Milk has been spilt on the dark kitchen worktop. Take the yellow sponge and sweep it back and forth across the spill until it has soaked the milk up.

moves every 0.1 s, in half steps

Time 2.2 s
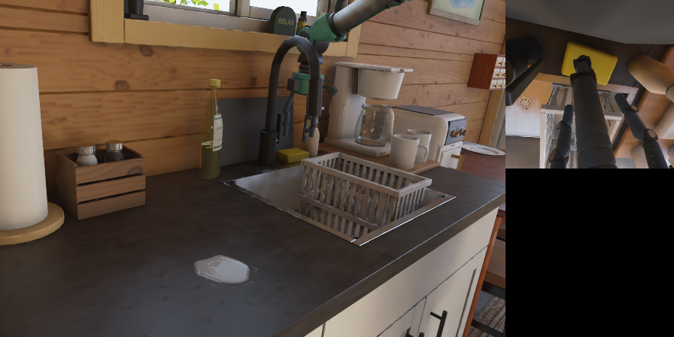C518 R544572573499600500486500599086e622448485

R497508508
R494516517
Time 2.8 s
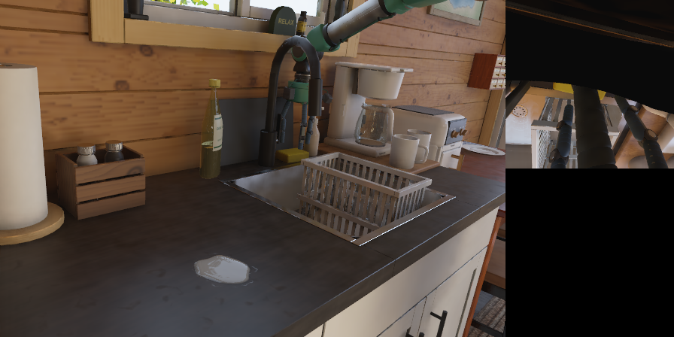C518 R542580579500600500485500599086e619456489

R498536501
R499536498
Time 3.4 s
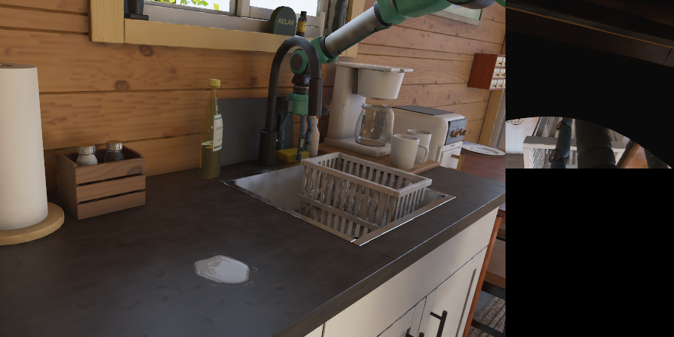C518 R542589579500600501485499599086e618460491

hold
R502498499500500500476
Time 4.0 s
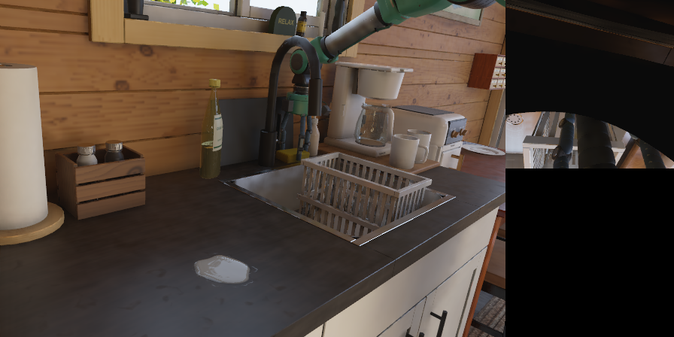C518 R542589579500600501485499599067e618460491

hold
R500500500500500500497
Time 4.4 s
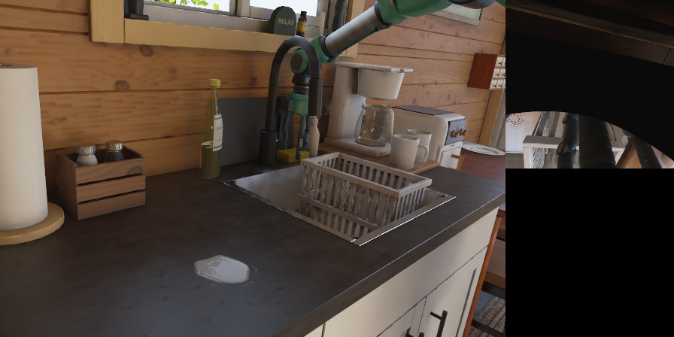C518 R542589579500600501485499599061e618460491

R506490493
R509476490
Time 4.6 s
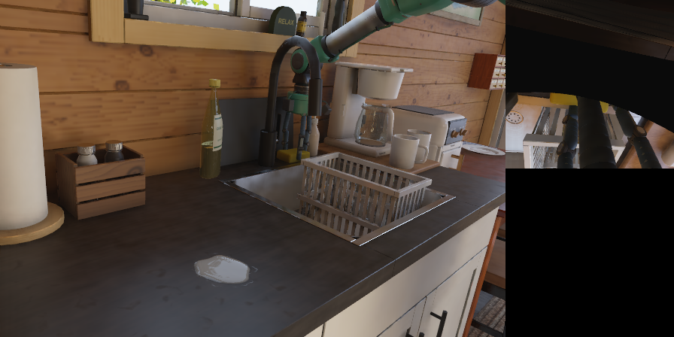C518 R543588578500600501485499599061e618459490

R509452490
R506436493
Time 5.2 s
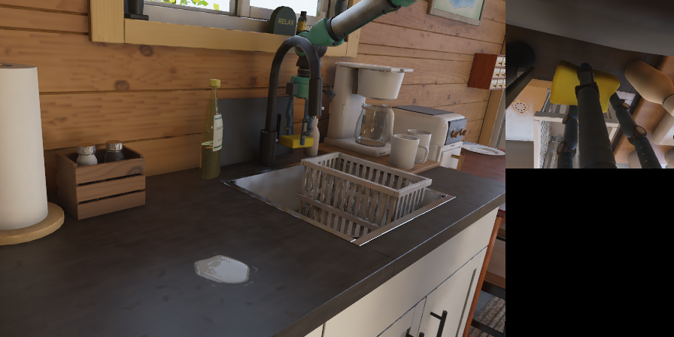C518 R544575577500600501485499599061e621451487

hold
hold
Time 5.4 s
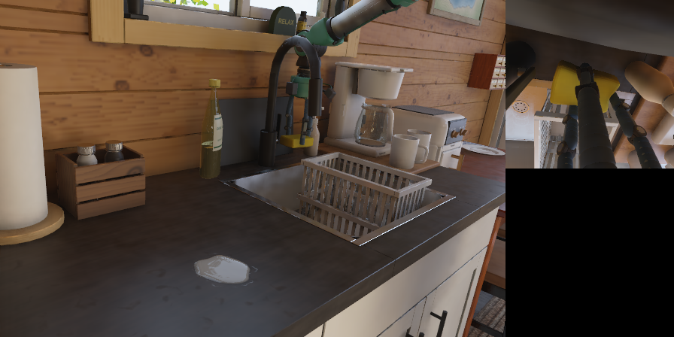C518 R544575577500600501485499599061e621452487

hold
hold
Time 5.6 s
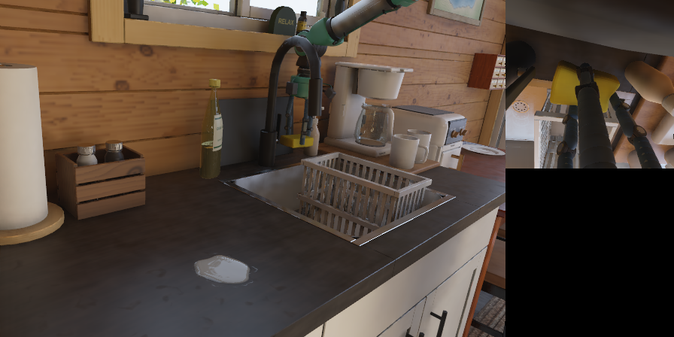C518 R544575577500600501485499599061e621452487

hold
hold
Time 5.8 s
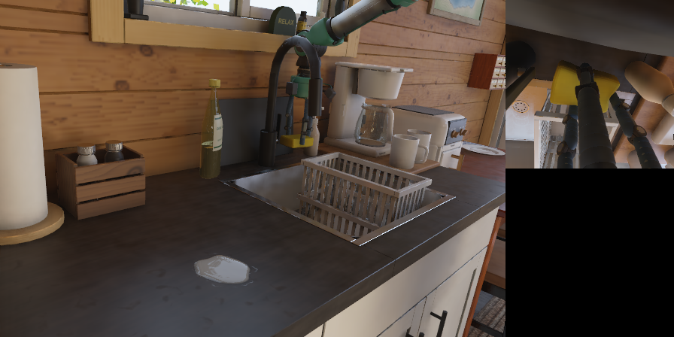C518 R544575577500600501485499599061e621452487

hold
hold
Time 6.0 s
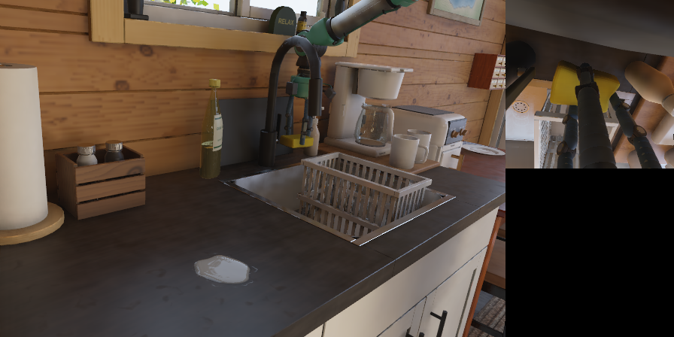C518 R544575577500600501485499599061e621452487

hold
hold
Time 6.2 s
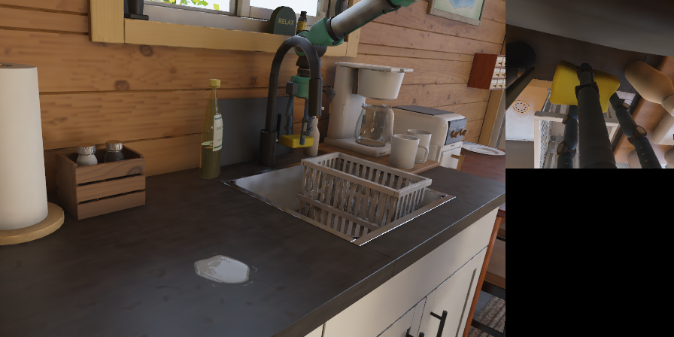C518 R544575577500600501485499599061e621452487

hold
hold
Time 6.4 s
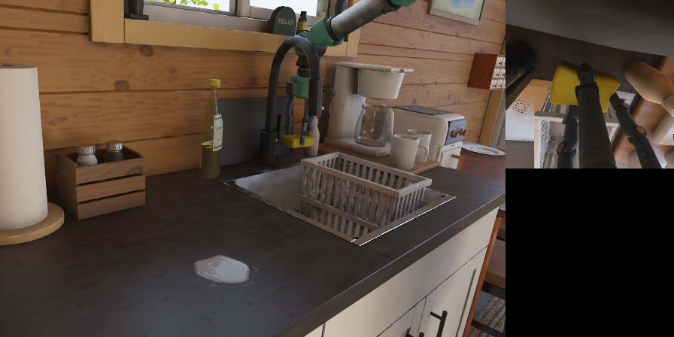C518 R544575577500600501485499599061e621452487

hold
hold
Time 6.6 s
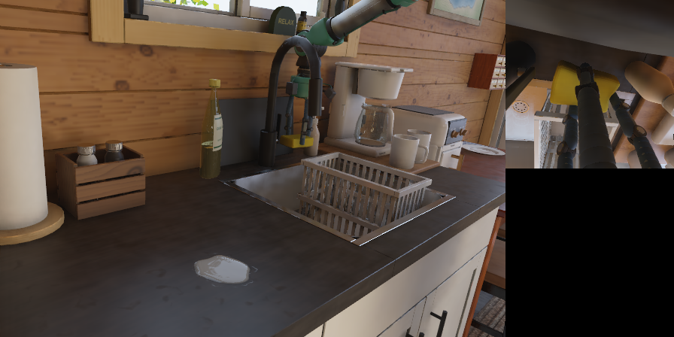C518 R544575577500600501485499599061e621452487

hold
hold
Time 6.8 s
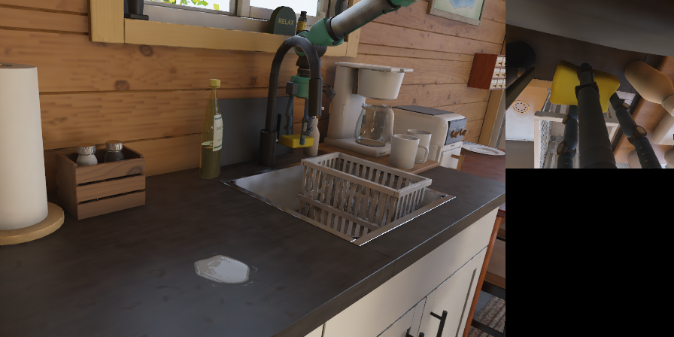C518 R544575577500600501485499599061e621452487

hold
hold
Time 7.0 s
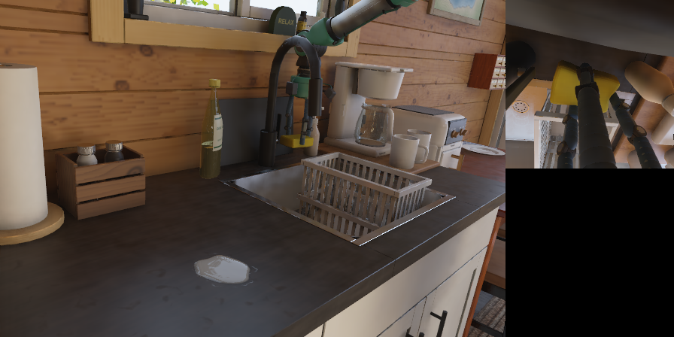C518 R544575577500600501485499599061e621452487

hold
hold
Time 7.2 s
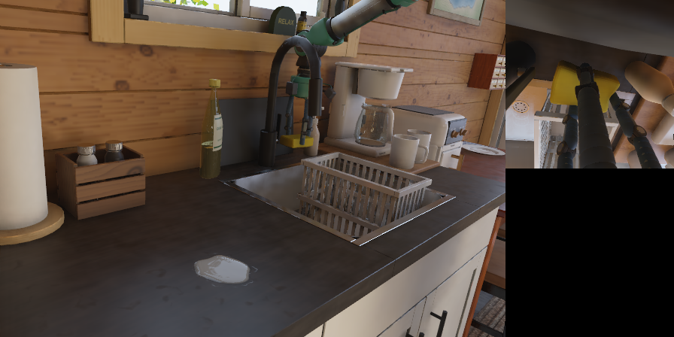C518 R544575577500600501485499599061e621452487

hold
hold
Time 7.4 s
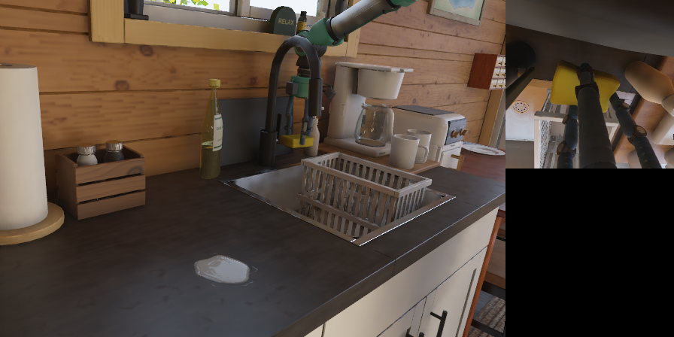C518 R544575577500600501485499599061e621452487

hold
hold
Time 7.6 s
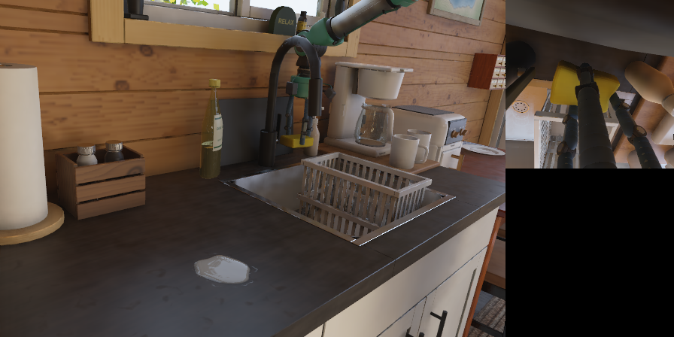C518 R544575577500600501485499599061e621452487

hold
hold
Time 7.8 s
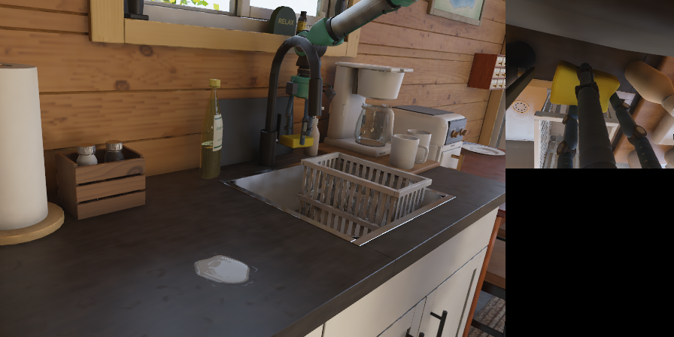C518 R544575577500600501485499599061e621452487

hold
hold
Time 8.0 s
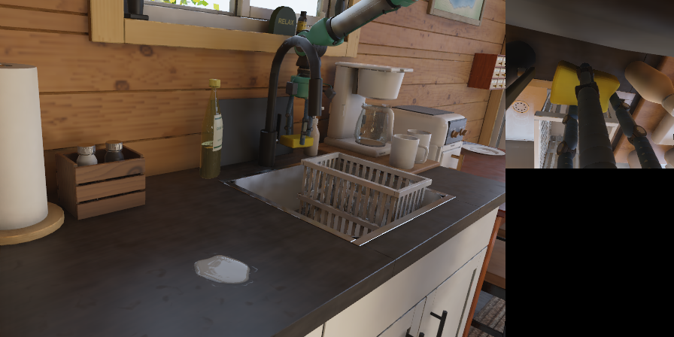C518 R544575577500600501485499599061e621452487

hold
hold
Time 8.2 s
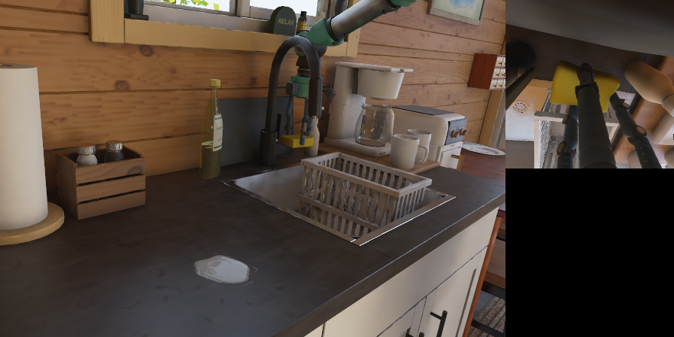C518 R544575577500600501485499599061e621452487

hold
hold
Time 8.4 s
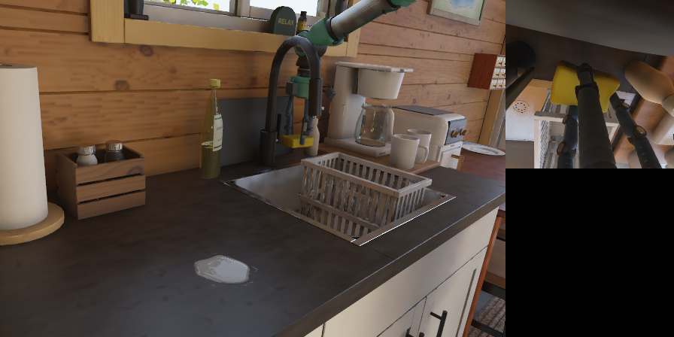C518 R544575577500600501485499599061e621452487

hold
hold
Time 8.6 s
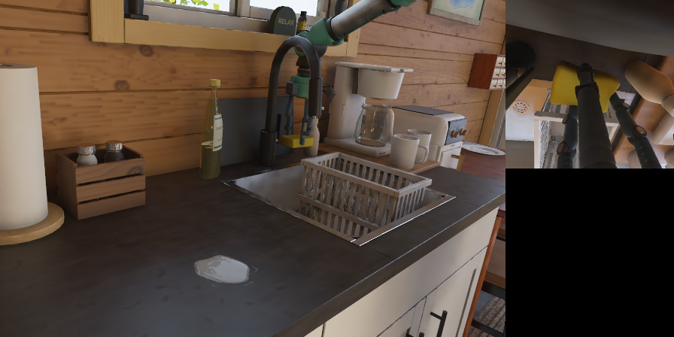C518 R544575577500600501485499599061e621452487

hold
hold
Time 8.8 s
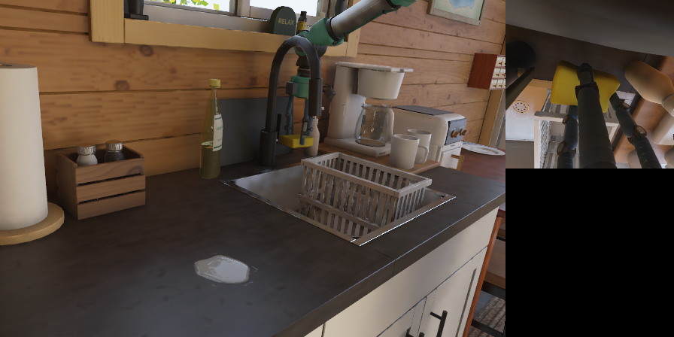C518 R544575577500600501485499599061e621452487

hold
hold
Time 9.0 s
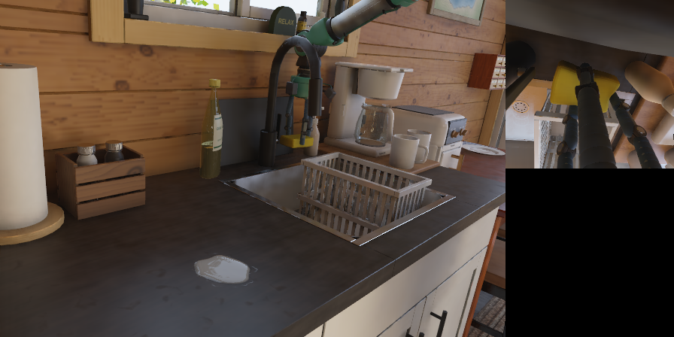C518 R544575577500600501485499599061e621452487

hold
hold
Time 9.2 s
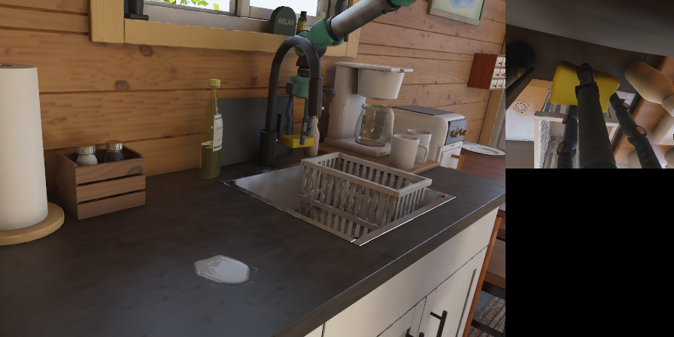C518 R544575577500600501485499599061e621452487

hold
hold
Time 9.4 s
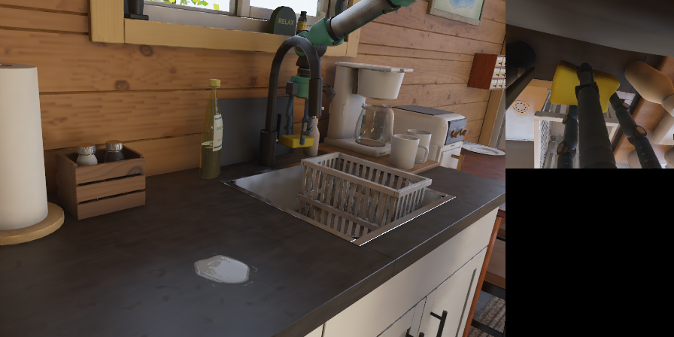C518 R544575577500600501485499599061e621452487

hold
hold
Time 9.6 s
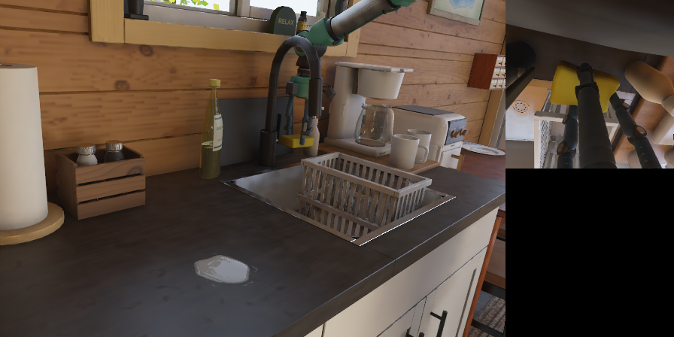C518 R544575577500600501485499599061e621452487

hold
hold
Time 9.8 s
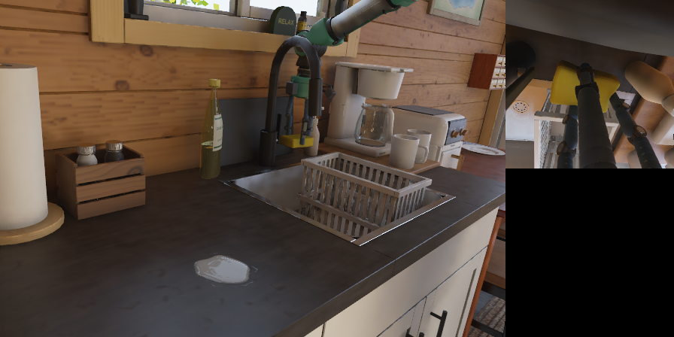C518 R544575577500600501485499599061e621452487

hold
hold
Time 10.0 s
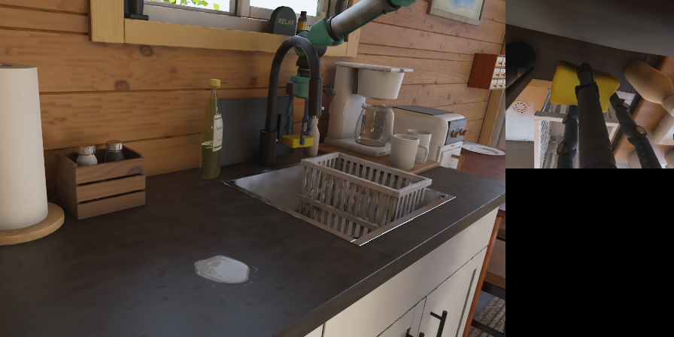C518 R544575577500600501485499599061e621452487

hold
hold
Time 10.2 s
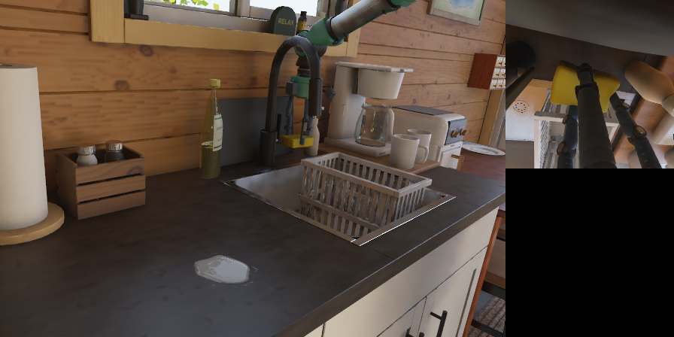C518 R544575577500600501485499599061e621452487

hold
hold
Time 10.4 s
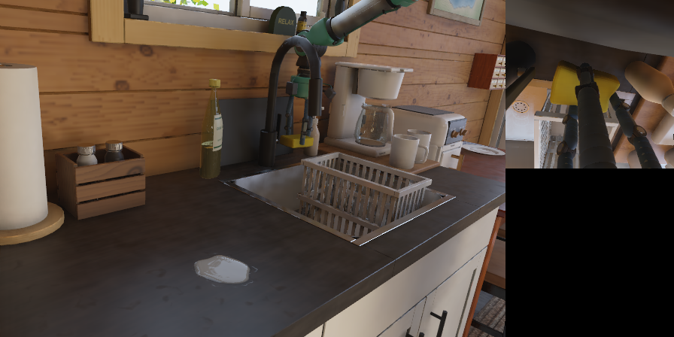C518 R544575577500600501485499599061e621452487

hold
hold
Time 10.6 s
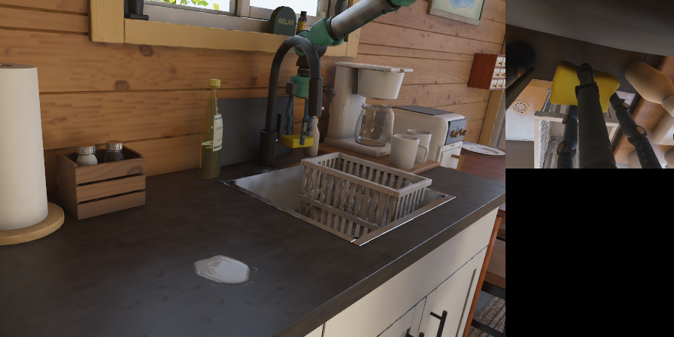C518 R544575577500600501485499599061e621452487

hold
hold
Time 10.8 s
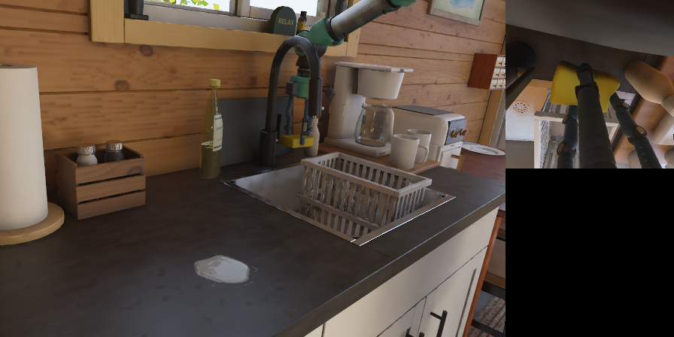C518 R544575577500600501485499599061e621452487

hold
hold
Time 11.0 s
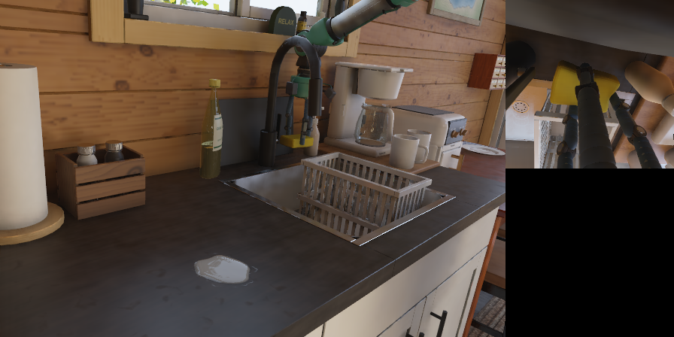C518 R544575577500600501485499599061e621452487

hold
hold
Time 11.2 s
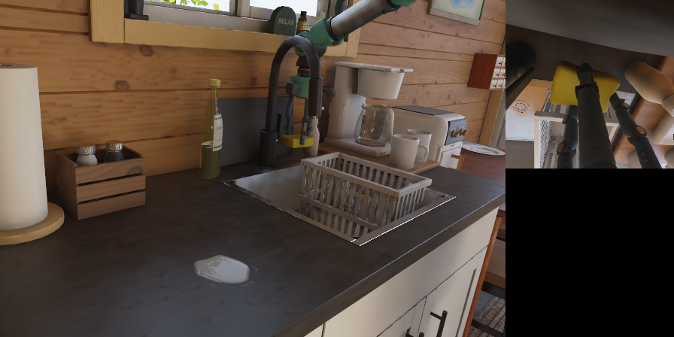C518 R544575577500600501485499599061e621452487

hold
hold
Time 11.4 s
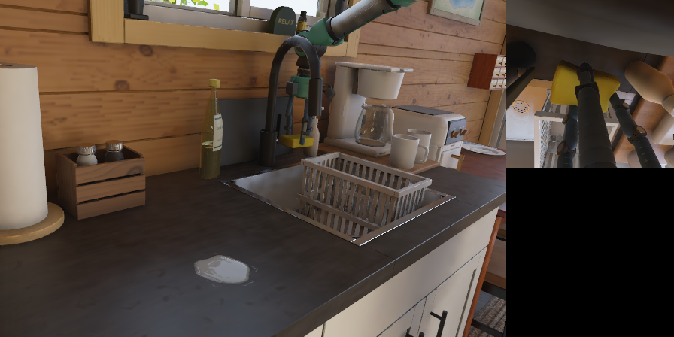C518 R544575577500600501485499599061e621452487

hold
hold
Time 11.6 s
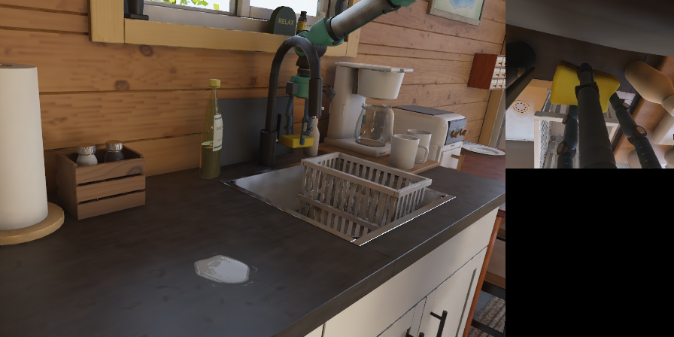C518 R544575577500600501485499599061e621452487

hold
hold
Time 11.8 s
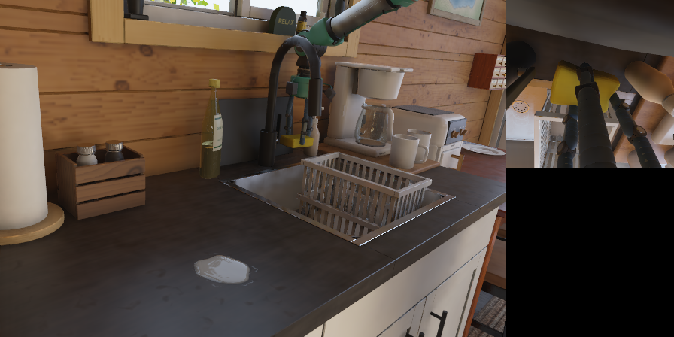C518 R544575577500600501485499599061e621452487

hold
hold
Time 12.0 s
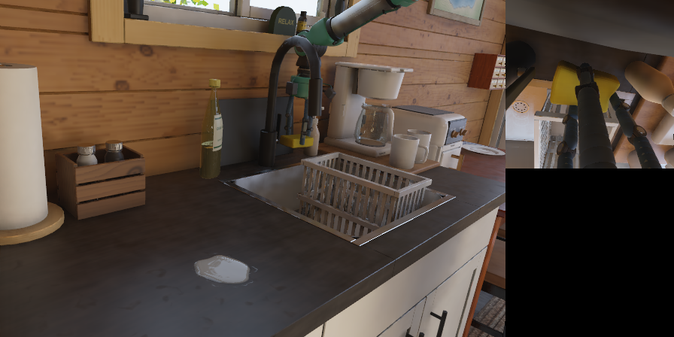C518 R544575577500600501485499599061e621452487

hold
hold
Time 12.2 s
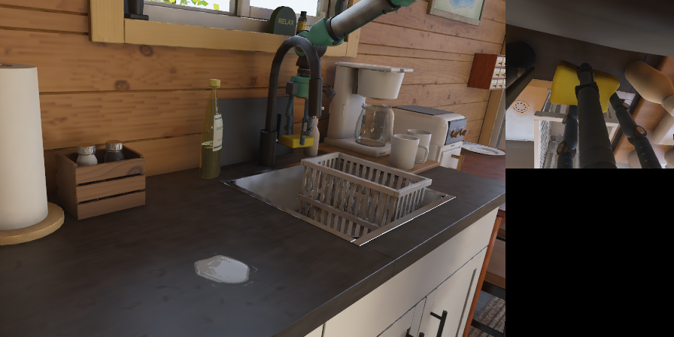C518 R544575577500600501485499599061e621452487

hold
hold
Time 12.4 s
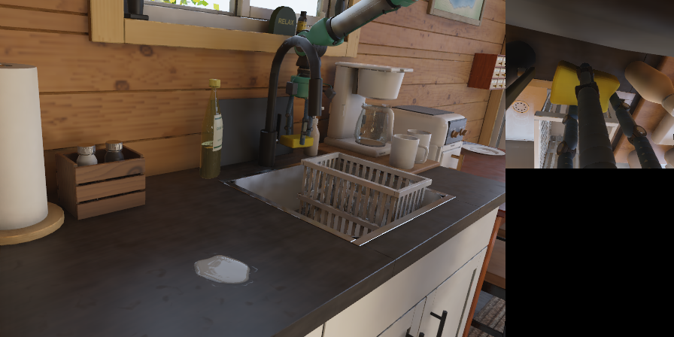C518 R544575577500600501485499599061e621452487

hold
hold
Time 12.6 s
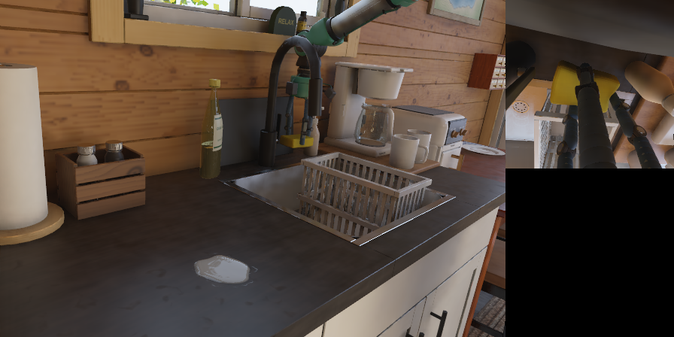C518 R544575577500600501485499599061e621452487

hold
hold
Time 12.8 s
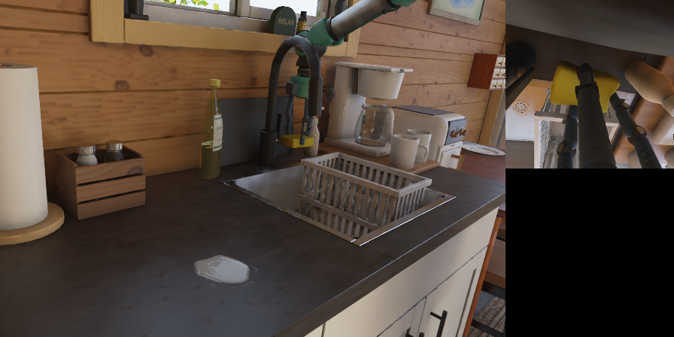C518 R544575577500600501485499599061e621452487

hold
hold
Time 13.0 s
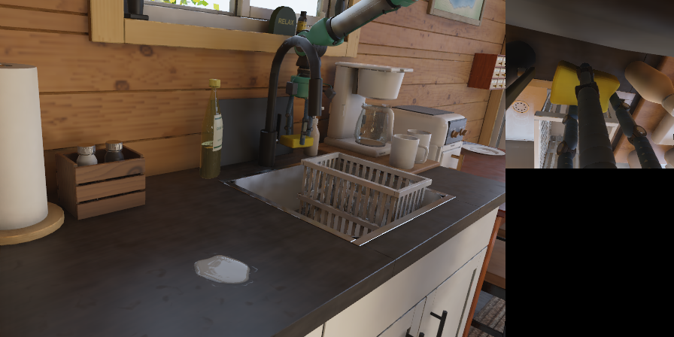C518 R544575577500600501485499599061e621452487

hold
hold
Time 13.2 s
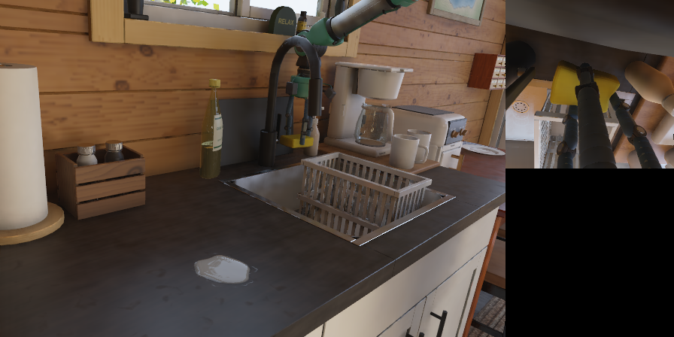C518 R544575577500600501485499599061e621452487

hold
hold
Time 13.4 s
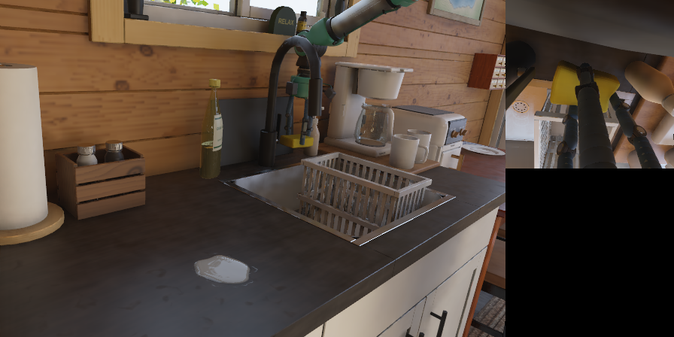C518 R544575577500600501485499599061e621452487

hold
hold
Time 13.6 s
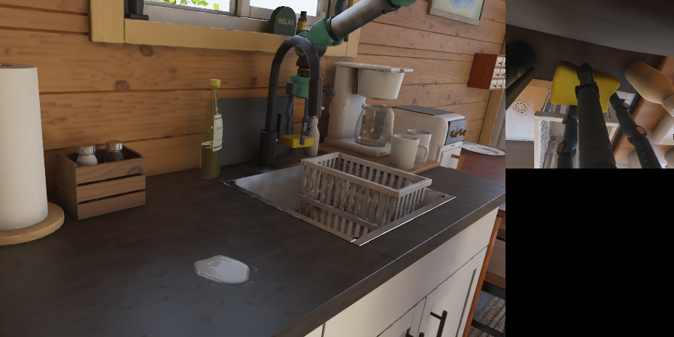C518 R544575577500600501485499599061e621452487

hold
hold
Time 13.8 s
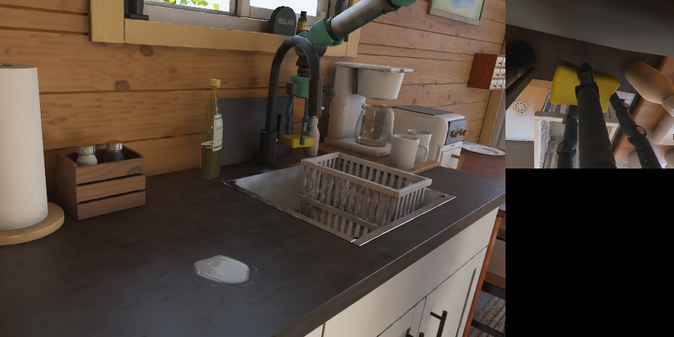C518 R544575577500600501485499599061e621452487

hold
R514494491
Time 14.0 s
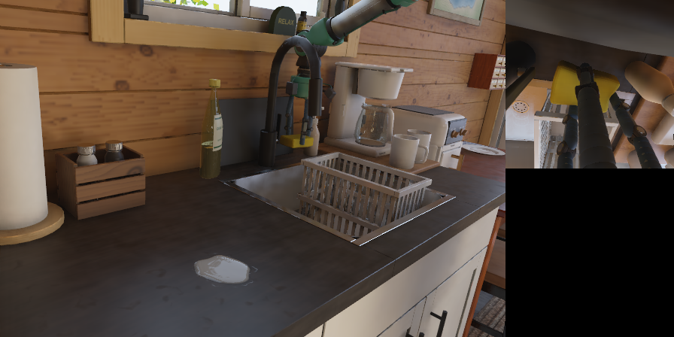C518 R544575577500600501485499599061e621452487

R528488479
R548476458
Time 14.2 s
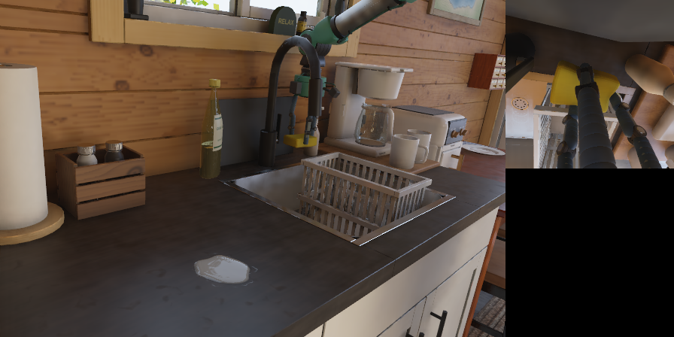C518 R548574574499600501485499599061e623448485

R562474438
R568472420500498500500
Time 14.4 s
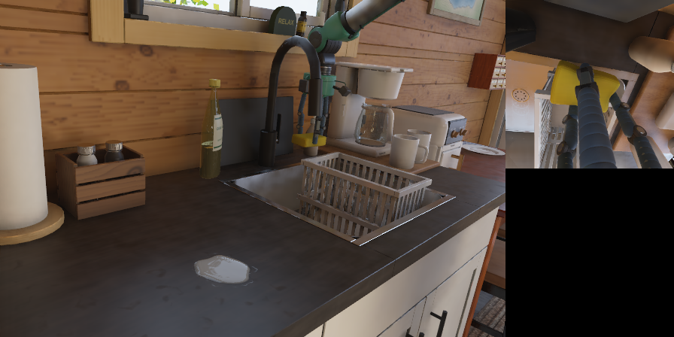C518 R555571567499600501485499599061e627441481

R565476413
R556482406497498499500
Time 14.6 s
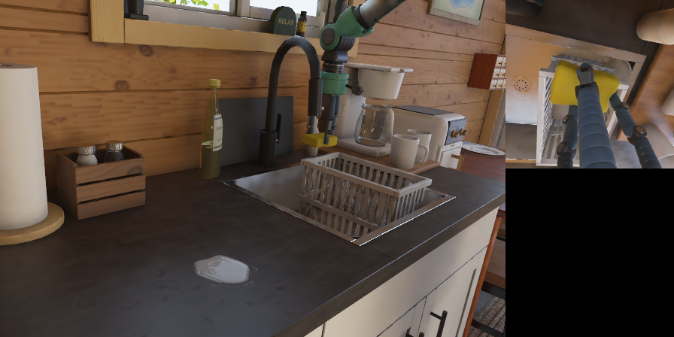C518 R561569558499600502484498599061e633432474

R549486400497498499500
R541488394
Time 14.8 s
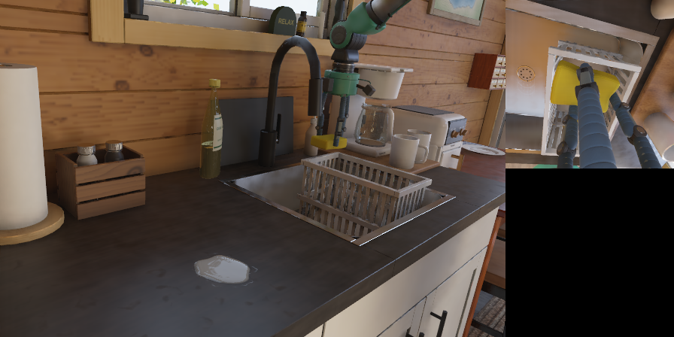C518 R566567547498600502483498599061e637425467

R534492393497498499500
R522496391
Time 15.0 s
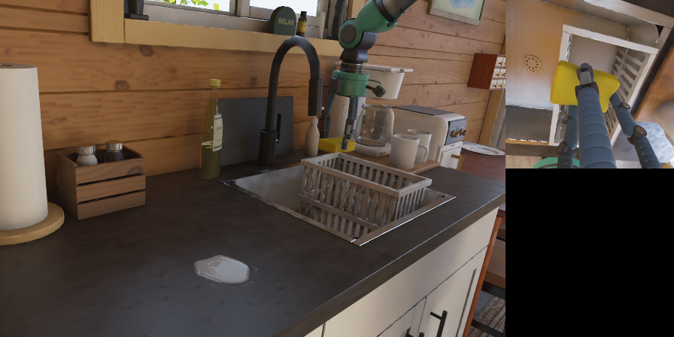C518 R569567536498600501483498598061e641420460

R515498389497498499500
R504502387499498498500
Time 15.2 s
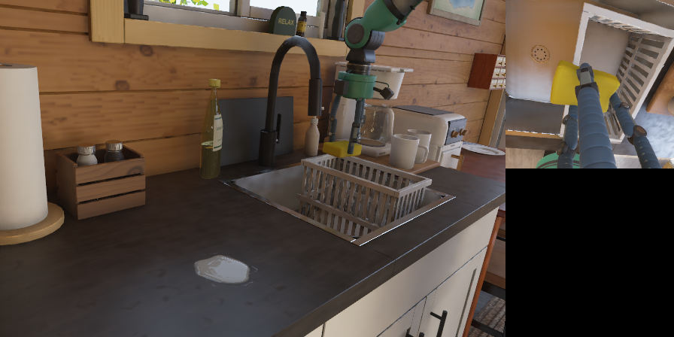C518 R571567524499600502482498598061e643416453

R496504388
R486506390497498499500
